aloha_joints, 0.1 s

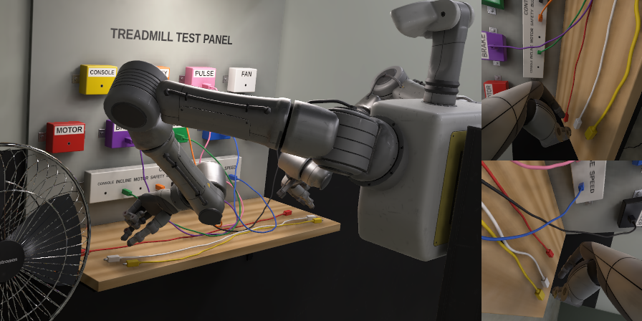R joints 90 50 -120 114 48 -95 94, 621 -320 58, -17 -69 -70, 97 -25 0, 9, tips 16 33 134, 17 69 136, 7 47 80, -11 43 71. L joints 87 60 -124 126 19 -85 84, 601 322 56, 15 69 -71, -98 21 -1, 9, tips 16 -32 134, 17 -69 135, 7 -47 80, -11 -43 72. Torso joints 754. Base. Camera -646 1217 588, 70 -69 -21, -68 -72 10
[1.516, 1.050, -2.171, 2.202, 0.326, -1.488, 1.458, 0.09, 0.016, -0.032, 0.134, 0.017, -0.069, 0.135, 0.007, -0.047, 0.080, -0.011, -0.043, 0.072, 1.576, 0.864, -2.087, 1.996, 0.836, -1.654, 1.648, 0.09, 0.016, 0.033, 0.134, 0.017, 0.069, 0.136, 0.007, 0.047, 0.080, -0.011, 0.043, 0.071, 0.754, 0.000, 0.000, 0.000]

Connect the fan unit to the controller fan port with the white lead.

[1.514, 1.047, -2.165, 2.183, 0.326, -1.471, 1.451, 0.09, 0.015, -0.031, 0.134, 0.017, -0.069, 0.135, 0.007, -0.047, 0.079, -0.011, -0.043, 0.072, 1.570, 0.857, -2.083, 1.969, 0.827, -1.638, 1.635, 0.08, 0.016, 0.033, 0.134, 0.017, 0.068, 0.135, 0.007, 0.047, 0.080, -0.011, 0.044, 0.070, 0.754, 0.000, 0.000, 0.000]
